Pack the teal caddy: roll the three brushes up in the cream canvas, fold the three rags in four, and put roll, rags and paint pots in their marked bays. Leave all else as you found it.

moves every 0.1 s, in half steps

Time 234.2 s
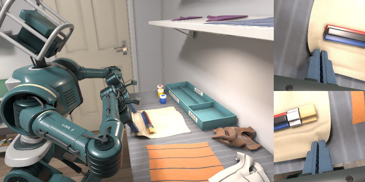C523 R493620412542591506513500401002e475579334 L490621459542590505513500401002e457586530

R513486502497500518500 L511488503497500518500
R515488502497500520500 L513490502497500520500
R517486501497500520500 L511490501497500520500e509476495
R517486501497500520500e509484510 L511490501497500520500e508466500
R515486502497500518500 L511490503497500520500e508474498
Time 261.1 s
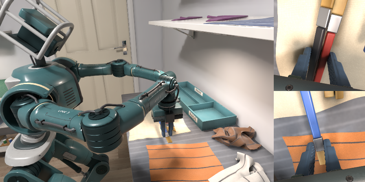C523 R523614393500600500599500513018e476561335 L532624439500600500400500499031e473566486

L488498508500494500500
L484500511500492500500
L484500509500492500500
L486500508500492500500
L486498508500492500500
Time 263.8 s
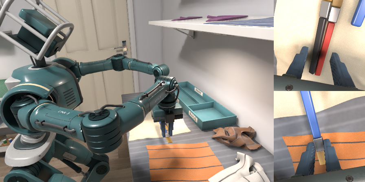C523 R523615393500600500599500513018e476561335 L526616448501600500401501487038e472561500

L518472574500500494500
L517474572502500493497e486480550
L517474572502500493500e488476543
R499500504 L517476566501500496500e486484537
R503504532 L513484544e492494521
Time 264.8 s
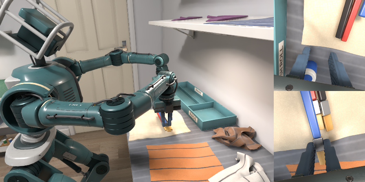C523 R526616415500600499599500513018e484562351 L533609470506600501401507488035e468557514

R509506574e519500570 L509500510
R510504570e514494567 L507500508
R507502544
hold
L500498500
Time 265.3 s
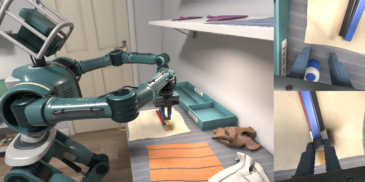C523 R528617427500600500599500513018e486561364 L534609471506600501401507488035e468557514

hold
hold
R500506500
R501512502500498500500
R501516504
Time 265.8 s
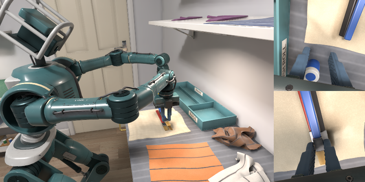C523 R528618427500600500599500514018e487562364 L534609471507600501401507488035e468557514

R503514503500498500500
R502512501
R500510500
R500508500
R500508500500500500510
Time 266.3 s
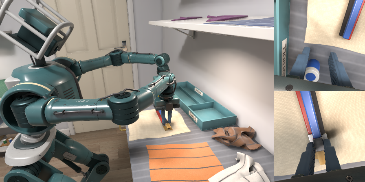C523 R528622427500600500599500514018e487564365 L534609471507600501401507488035e468557514

R500506500500500500509
hold
hold
hold
hold
R500496500
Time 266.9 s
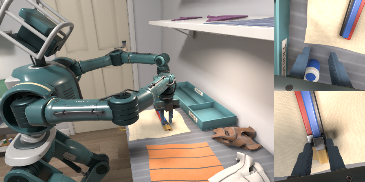C523 R528622427500600500599500514027e487564365 L534609471507600501401507488035e468557514

R501484498
R503474497500500500503
R503468495
R503470495
R503482497
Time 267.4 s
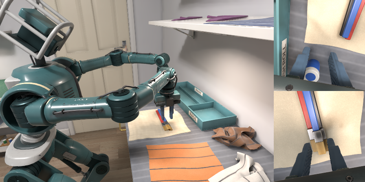C523 R529615426500600500599500514030e486561364 L534609471507600501401507488035e468557514

hold
hold
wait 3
R523502485 L506510500501500502497
R547504469 L511520501499500504500
R556506465 L513524500500500506500
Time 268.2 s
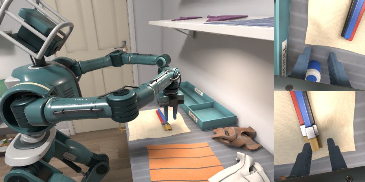C523 R534615423500600500599500514030e487562365 L535611471505600501401505487032e468558512

R554504465500502500500 L513524500500500506500
R554504465 L513524500500500506500
R552506466499502498500 L511524501499500504500
R534514480 L507524502
R512522492 L502524501
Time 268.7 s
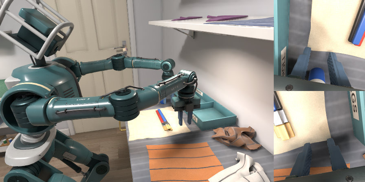C523 R547617414500600500599500513030e487563369 L538617472500600500401500487032e470562506

R502526499 L500524500
R502522499 L500524500
R500514500 L500514500
Re501496498
hold
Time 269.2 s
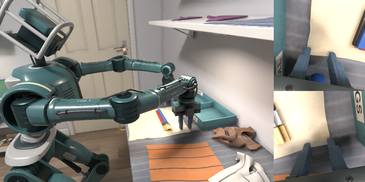C523 R547622414500600499599500513030e487565369 L538622472500600500401501487032e470565506

hold
R500508500 L500508500
R502514499 L500512500
R502516499 L500514500
R500514500 L500512500
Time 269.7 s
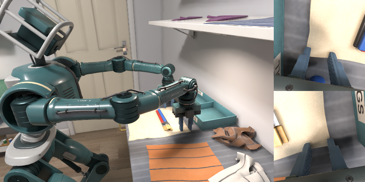C523 R548624414500600500599500513030e487566370 L538624472500600500401500487032e471566506

R500512500 L500510500
R500508500 L500506500
R500506500 L500506500501500502497
R501506502 L500508500501500502496
R502506499 L500508500500500500500
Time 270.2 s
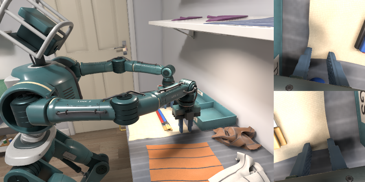C523 R548626414501600500599499513030e487567370 L538625472500600500401500487029e471566505

hold
hold
hold
L501510502500500500503
hold
hold
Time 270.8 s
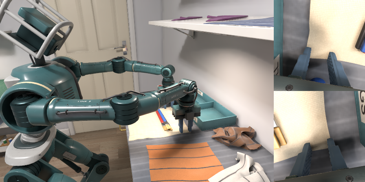C523 R548626414500600500599500513030e487567370 L538625472501600500401501487031e471566506

hold
R500504500500500500497 L498510501501500502494
R498504501500500500490 L498510501501500502490
L498508501
R500504500500500500496 L496508501500500500494
R498504499
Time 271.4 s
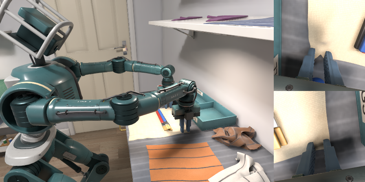C523 R547626414500600500599500513017e487567369 L538625471500600500401500487016e470566506

R498504499500500500494 L498508501500500500494
L496508501
R498504501500500500495 L496508501501500502495
R498504499500500500495 L496508499501500502495
R498504499 L496508499
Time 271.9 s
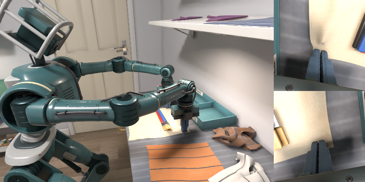C523 R546626414501600500599499513002e487567368 L537625471500600500401500487002e470566507

hold
hold
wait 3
R500502500501500502508
R502500501501500502515
R505498503
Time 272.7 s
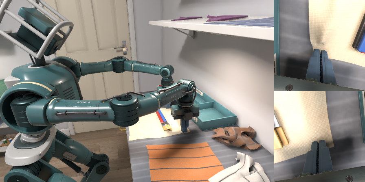C523 R546626414500600500599500513001e487567368 L537625471501600500401501487002e470566508

R507496502500500500520
hold
R502498501
hold
R502500501500500500505
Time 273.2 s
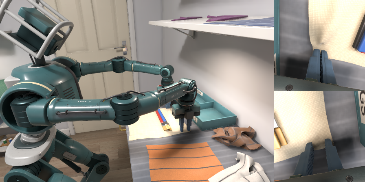C523 R547626415500600500599500513021e487567370 L537625471501600500401501487002e470566508

hold
R502502499500500500506
hold
hold
R501500502
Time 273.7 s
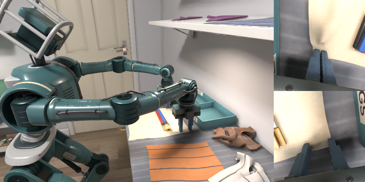C523 R548626414500600500599500513032e487567370 L537625471501600500401501487002e470566508

hold
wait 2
R502502499
R502506499
R500508500
R500506500
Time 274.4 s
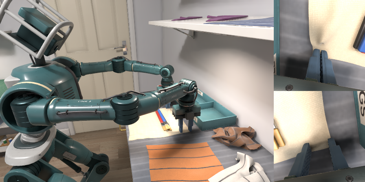C523 R548626415500600500599500513032e487568370 L537625471501600500401501487002e470566508

R500508500
hold
R500510500
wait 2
R500506500
R498502501
R498498501
R498496501
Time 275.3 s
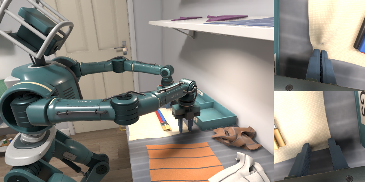C523 R547626415500600500599500513032e487568370 L537625471501600500401501487002e470566508

R496496499
R491498498500500500504
R489500499
R489500499
R493502498
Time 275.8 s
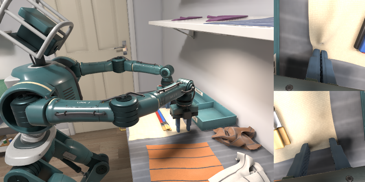C523 R545626414500600500599500513036e487567367 L537625471501600500401500487002e470566508

R498504499
R500506500
R501506502
R501506502
R500506500
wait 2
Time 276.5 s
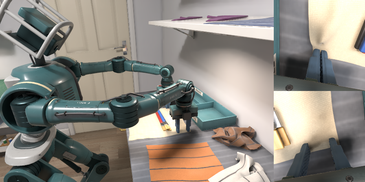C523 R545626414500600500599500513036e487568366 L537625471501600500401501487002e470566508

R500506500500500500494
hold
hold
hold
R500506500500500500495
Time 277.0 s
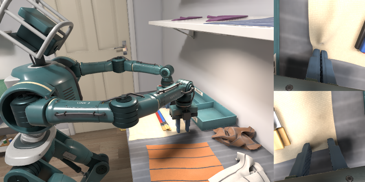C523 R544626414500600500599500513027e487568366 L537625471501600500401501487002e470566508

hold
hold
hold
R500506500500500500495
hold
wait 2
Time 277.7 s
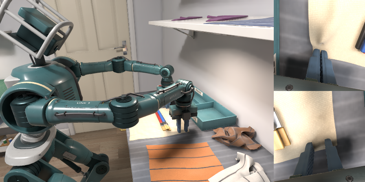C523 R544626414500600500599500513022e487568366 L537625471501600500401501487002e470566508

R500506500500500500494
hold
hold
hold
R500506500500500500495
hold
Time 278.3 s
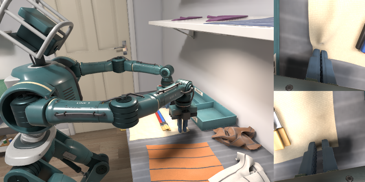C523 R544626414500600500599500513011e487568366 L537625471501600500401501487002e470566508

hold
hold
R499506498500502500494
R499506498500502500494
R502506499500500500500
R502506499
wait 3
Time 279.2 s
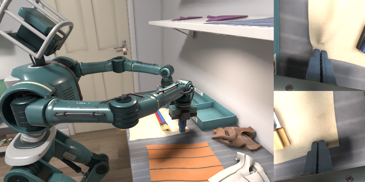C523 R544626414500600500599500513001e487568366 L537625471501600500401501487002e470566508

hold
hold
hold
hold
hold
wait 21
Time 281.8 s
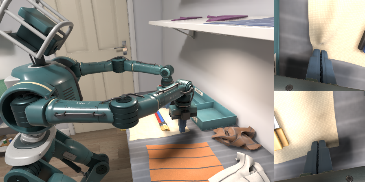C523 R544626414500600500599500513001e487568366 L537625471501600500401501487002e470566508

hold
hold
hold
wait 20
R501498498500500500513e502492499
R502490499502500501521e499488496
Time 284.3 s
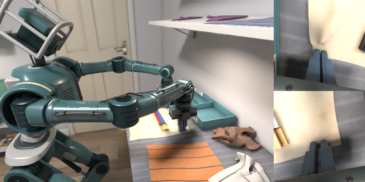C523 R544626414500600500599500513012e487567366 L537625471501600500401501487002e470566508

R502490501511500501500
R503492503520500503513
R503498503524500503500
R504498505526500503507
R502500506526500503500
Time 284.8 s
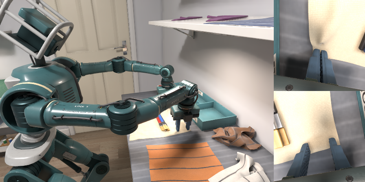C523 R545624415498598520599500513036e486569360 L537625471501600500401500487002e470566508

R503498503524500503508
R503498503524500503500
R504496505524500503500
R501498502515500502500
R500500500
